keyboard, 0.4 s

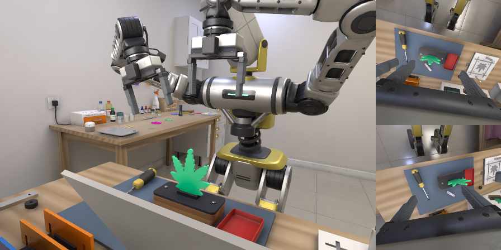R -99 59 595, 29 95 -8, 84 -30 -46, 110. L 63 10 524, 0 100 0, 86 0 -51, 110. Base. Camera 314, 1 18 98, 100 -3 0

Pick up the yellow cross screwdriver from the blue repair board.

R> a29 r2 w7 i2 q6 j13
